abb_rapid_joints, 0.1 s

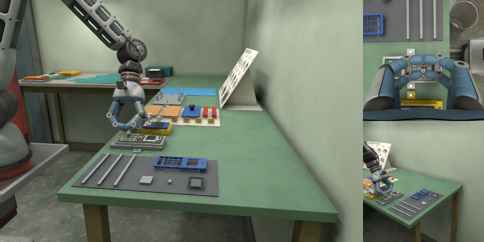R joints -23 14 124 -32 57 -136, 714 50 872, 3 -47 -88, -100 -1 -2, 0, tips 18 -6 130, 18 7 130, -18 9 131, -18 -11 132. Torso joints 263. Base. Camera 964 -663 1141, -11 95 -31, 99 12 0
MoveAbsJ [-23.3,13.9,123.7,-31.8,57.0,-136.0], vmax, fine, tool0;
g_MoveTo 0.0;
Set_thumb [18.4,-6.2,130.1];
Set_index [18.4,6.7,130.2];
Set_middle [-18.4,9.4,131.4];
Set_ring [-18.4,-11.0,131.8];
Set_torso [262.6];
Set_base [0.0,0.0,0.0];

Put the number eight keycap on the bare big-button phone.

MoveAbsJ [-22.9,14.3,123.6,-31.6,57.2,-136.6], vmax, fine, tool0;
Set_thumb [18.4,-5.4,129.4];
Set_index [18.4,5.2,129.2];
Set_middle [-18.4,4.4,129.1];
Set_ring [-18.4,-5.5,129.0];
